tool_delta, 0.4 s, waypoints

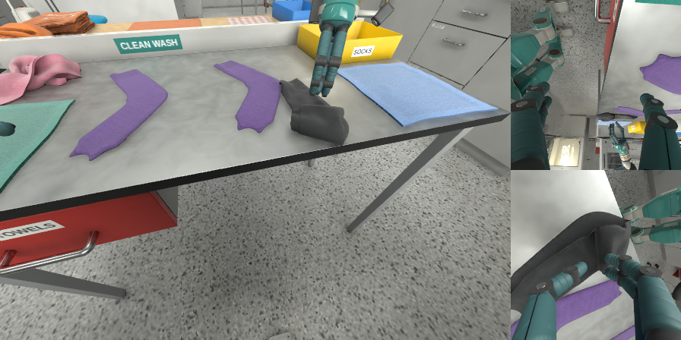R 131 169 364, -10 93 -37, -25 -38 -89, 25, tips 0 -21 145, 12 21 146, -12 20 147. L -297 131 107, 56 81 15, -26 0 97, 126, tips 0 75 145, 12 -74 147, -12 -74 147. Base. Head -15 50. Camera 1033, 0 77 64, 100 0 0

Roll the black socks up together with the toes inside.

R512557517550498516513t500493500i500506500m500507500 L500500500 B500500500 E500500
